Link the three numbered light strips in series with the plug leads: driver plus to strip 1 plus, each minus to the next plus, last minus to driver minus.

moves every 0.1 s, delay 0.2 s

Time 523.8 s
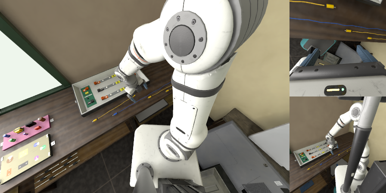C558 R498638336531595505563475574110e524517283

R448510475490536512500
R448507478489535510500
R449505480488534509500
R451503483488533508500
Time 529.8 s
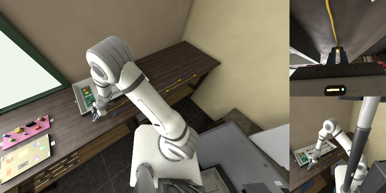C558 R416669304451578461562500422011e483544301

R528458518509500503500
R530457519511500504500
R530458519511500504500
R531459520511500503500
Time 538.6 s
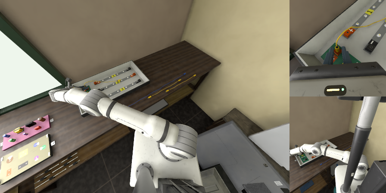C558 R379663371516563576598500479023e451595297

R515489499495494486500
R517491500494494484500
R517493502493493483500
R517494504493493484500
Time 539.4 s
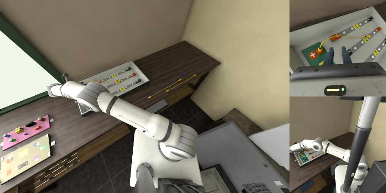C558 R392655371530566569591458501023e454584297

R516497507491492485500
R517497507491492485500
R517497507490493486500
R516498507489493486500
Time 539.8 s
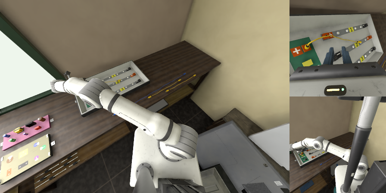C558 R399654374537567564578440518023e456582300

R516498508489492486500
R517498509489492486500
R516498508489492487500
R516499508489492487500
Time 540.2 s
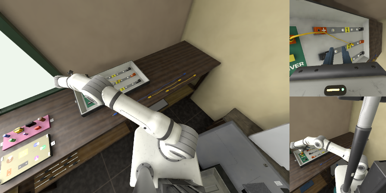C558 R405653377544568558563430535023e458582304

R516499509488492488500
R515499508488493488500
R515499509487493488500
R515499509487492489500
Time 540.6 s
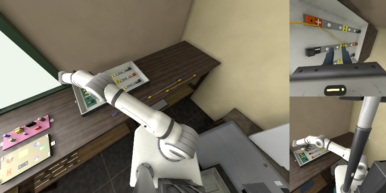C558 R413652381551569551541428556023e460582308

R516500509487492489500
R516500508486492489500
R515501508486492490500
R515500509486492491500
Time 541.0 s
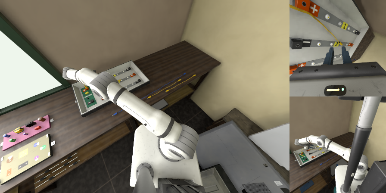C558 R420652385558569544521436574023e461584312

R515501509486492491500
R515503509485492491500
R515503509485492491500
R515503509485492492500
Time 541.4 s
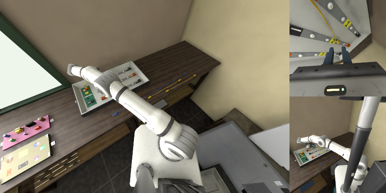C558 R426653389563569536503452588023e463587316

R514505508485492493500
R514506508484492493500
R513508508484492493500
R512510507485492494500
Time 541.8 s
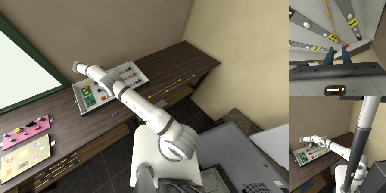C558 R433655393567569528487474596023e465592321

R510511506487494495500
R507510504490495496500
R504507502494497498500
hold
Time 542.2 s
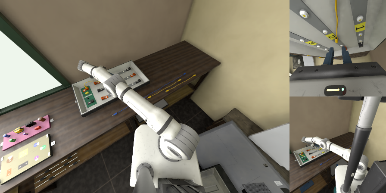C558 R438659396570568520476497597023e467601325

hold
hold
R504503500500502501500
R509507501500503502500
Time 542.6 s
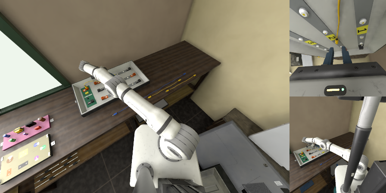C558 R438660396571568519474501596023e467604326

R512511502500504503500
R513513502499505504500
R510514502499505504500
R508514501500503503500
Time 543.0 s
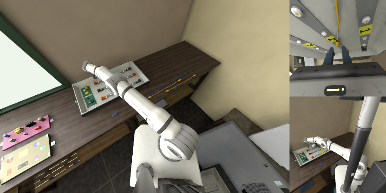C558 R442664396569571515478500598023e469600327

R504511500
R502507500
hold
R501501500
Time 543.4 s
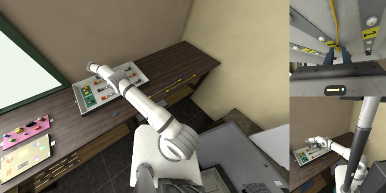C558 R445669397567573512482500598023e471599329

hold
hold
R500500500500501500477
hold
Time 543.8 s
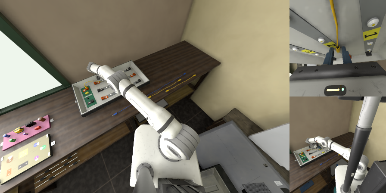C558 R445670397567573512482500598023e471599329

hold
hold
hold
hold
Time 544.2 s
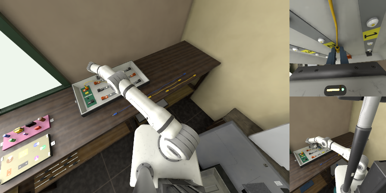C558 R445670397567573512483500599011e471599330

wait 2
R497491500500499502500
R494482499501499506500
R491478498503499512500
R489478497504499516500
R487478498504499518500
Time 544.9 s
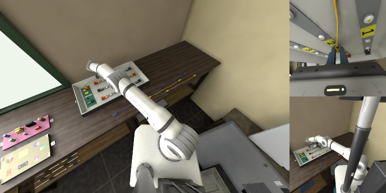C558 R444666397564575513482498598011e471594329

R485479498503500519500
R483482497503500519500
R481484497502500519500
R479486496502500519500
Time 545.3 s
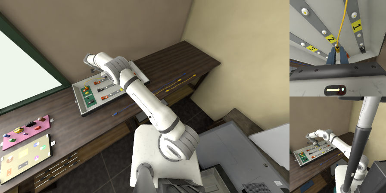C558 R439658396546587518482489598011e477573325

R479488497501500519500
R477491496500500519500
R476493496500500520500
R476495496499500520500
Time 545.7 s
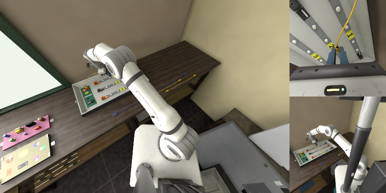C558 R430651395516596521487481597011e482561322

R477496496498500519500
R476498497497500519500
R475500496497500519500
R475501496497500519500
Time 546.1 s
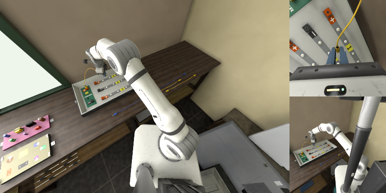C558 R420649393491598520492479598011e486555320

R476501496496500519500
R476503496495500519500
R476504496495499518500
R477507496495499518500
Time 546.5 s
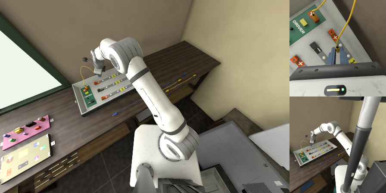C558 R409649391464592515498483598011e488555322

R478509496494499519500
R480513497494499519500
R483516498494499518500
R488517499495499515500
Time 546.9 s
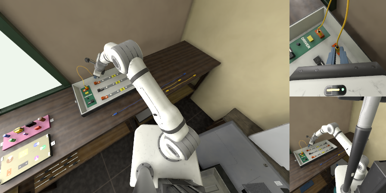C558 R398652389437577507501492600011e488559325

R494514499496499511500
R498508499
hold
hold
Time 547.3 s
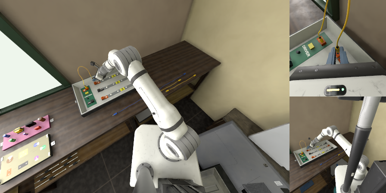C558 R393659389421562501500499600011e487568331

hold
hold
R499503500
R499507499
R499509499
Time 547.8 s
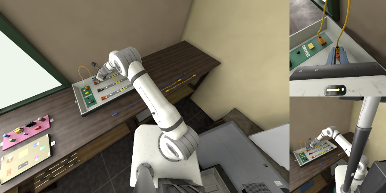C558 R393660389421561500500500600011e486568331

R500509499
R500510500
R500512500
R500514500
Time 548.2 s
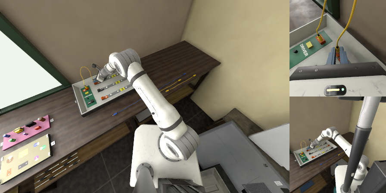C558 R392663388421561500500500600011e486571332

R500515500
hold
R500511500
hold
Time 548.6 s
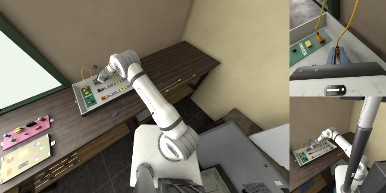C558 R392665389420560500500500600011e485573333

hold
R500505500
R500500500
R500499500
R500498500
R500498500500500500500
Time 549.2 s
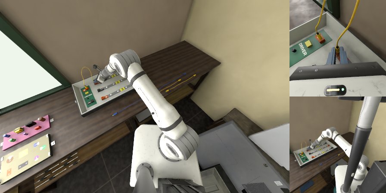C558 R392665388420560500500500600011e485572332

hold
hold
R500499500500500501512
hold
hold
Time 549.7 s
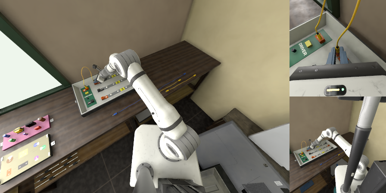C558 R392665388421561500500500600011e485572332

hold
hold
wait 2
R508495500
R519489500500500499500
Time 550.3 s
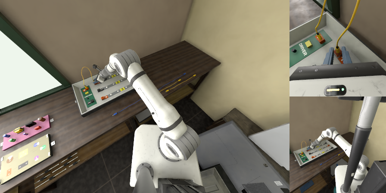C558 R392665388420560500500500600023e485572332

R533485501502499495500
R544486500505498490500
R551487501506498487500
R554489501506498485500
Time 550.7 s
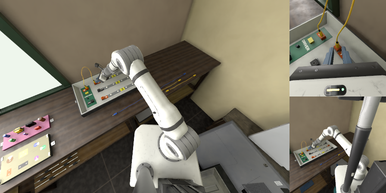C558 R398662388421562500500500600023e490565332

R556492502506497484500
R556493501506497484500
R557494501505497485500
R557495501505497484500
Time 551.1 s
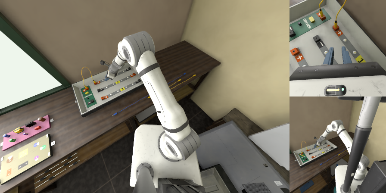C558 R423657389437577505495490599023e500551327

R557496502506497484500
R557496502506497484500
R558496501505496484500
R558497502505496483500
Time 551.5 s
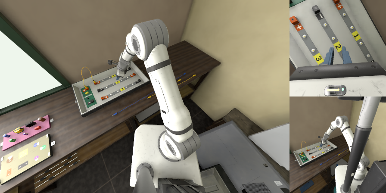C558 R448654390455589510488483598023e509542323

R558498502505497483500
R558498502505497483500
R558498502505497483500
R558498501504496484500
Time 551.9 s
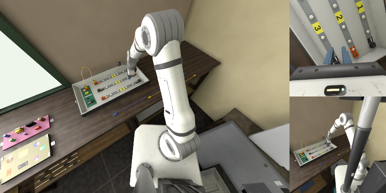C558 R470653391474596515479480596023e517535319

R558498501504496484500
R559499502505497483500
R558500502505497483500
R558500502504497483500
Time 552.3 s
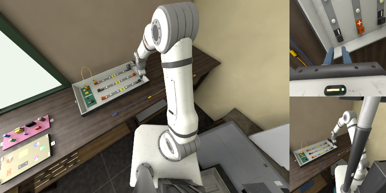C558 R496652391496598520470480593023e523531316

R558500502504497483500
R558500502504496483500
R558501503504496482500
R558502503504497482500
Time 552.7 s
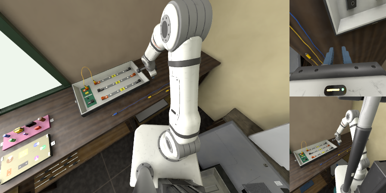C558 R524652392521594528460482590023e529529315

R557504502504497483500
R557505502504497483500
R556506503504497483500
R553508503503498484500
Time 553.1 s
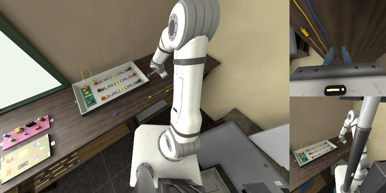C558 R549653393542584535451489587023e534530317

R546511504503498486500
R537513503502498488500
R525513503501499491500
R514511503501499494500
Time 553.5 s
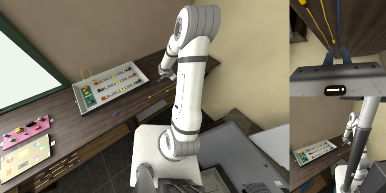C558 R572657394558570540446496584023e540535324

R506507501
hold
hold
hold
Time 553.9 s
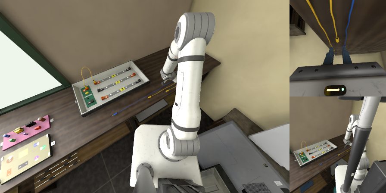C558 R579661395564564542445500583023e542540330

R504503503
R509506506
R512511508
R512514508
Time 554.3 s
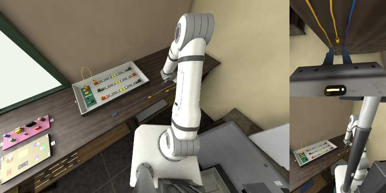C558 R580662396564564542445500583023e543541331

R510515506
R507514505
R504511503
R502509501
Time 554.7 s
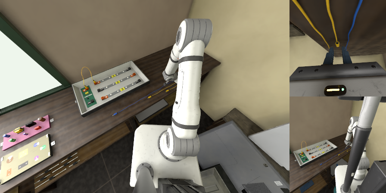C558 R585668399564564542445501583023e546545336

hold
R500501500
hold
hold
